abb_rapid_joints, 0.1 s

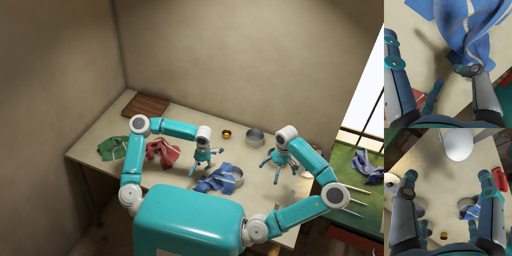R joints 148 88 -103 113 -51 100 142, 374 -306 210, 0 0 -100, 0 100 0, 126, tips 0 -73 123, 72 0 123, 0 72 123, -72 0 123. L joints 120 42 -79 105 -67 86 -27, 401 41 83, 0 0 -100, -43 -90 0, 27, tips 0 20 123, 96 0 109, 0 -20 122, -96 0 109. Torso joints 203. Base. Camera -679 -217 1460, 68 20 -71, 28 -96 0
T_ROB_R: MoveAbsJ [148.1,88.3,-103.5,113.2,-51.3,99.7,142.3], vmax, fine, tool0;
T_ROB_R: g_MoveTo 126.1;
T_ROB_R: Set_thumb [0.0,-72.5,123.2];
T_ROB_R: Set_index [72.4,0.0,123.3];
T_ROB_R: Set_middle [0.0,72.4,123.3];
T_ROB_R: Set_ring [-72.4,0.0,123.3];
T_ROB_L: MoveAbsJ [119.9,41.8,-79.4,105.2,-66.8,85.8,-27.5], vmax, fine, tool0;
T_ROB_L: g_MoveTo 27.3;
T_ROB_L: Set_thumb [0.0,20.2,122.5];
T_ROB_L: Set_index [95.8,0.0,108.7];
T_ROB_L: Set_middle [0.0,-20.5,122.1];
T_ROB_L: Set_ring [-95.9,0.0,108.7];
Set_torso [203.3];
Set_base [0.0,0.0,0.0];

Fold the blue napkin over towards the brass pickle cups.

T_ROB_L: MoveAbsJ [118.5,41.4,-80.3,106.0,-68.5,84.4,-26.9], vmax, fine, tool0;
T_ROB_L: g_MoveTo 15.4;
T_ROB_L: Set_thumb [0.0,13.0,119.1];
T_ROB_L: Set_index [94.6,0.0,110.3];
T_ROB_L: Set_middle [0.0,-10.4,117.7];
T_ROB_L: Set_ring [-94.7,0.0,110.4];
